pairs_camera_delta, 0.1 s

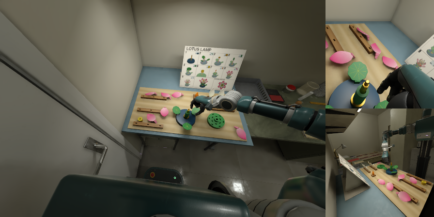R 194 11 665, -21 61 76, -46 -75 48, 22, tips 15 21 125, 16 73 126, 6 43 74, -10 40 65, -22 39 60. Base. Head 7 58. Camera 684, 0 -53 -85

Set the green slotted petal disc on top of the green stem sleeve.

position x=+33 y=-3 z=-2 rotation rx=-0.1 ry=-0.1 rz=+0.0 thumb thumb_x=+0 thumb_y=-1 thumb_z=+0 index index_x=+0 index_y=+0 index_z=+0 middle middle_x=+0 middle_y=+0 middle_z=+0 ring ring_x=+0 ring_y=+0 ring_z=+0 little little_x=+0 little_y=+0 little_z=+0 | base forward=+0 left=+0 turn_left=+0.0
